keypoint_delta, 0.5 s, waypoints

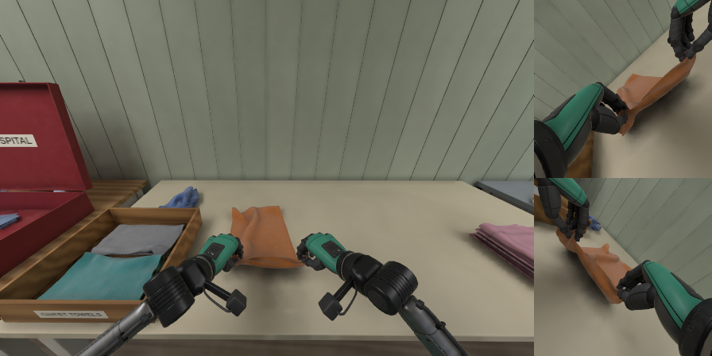R 103 415 329, -20 90 39, -42 -44 79, 0, tips 16 48 121, 22 57 126, 3 55 124, -13 51 122, -28 53 109. L -84 416 332, 13 90 42, -28 44 -86, 0, tips 12 -45 122, 21 -59 127, 4 -58 126, -12 -49 121, -27 -51 110. Base. Head 0 18. Camera 500, 0 45 89, 100 0 0

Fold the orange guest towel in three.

R497519479507504489507506490t504527484i497478490m501492496l501500500 L502519479496504489496506489t508471483i499527488m501512494r500500500l500500500 B500500500 E500501
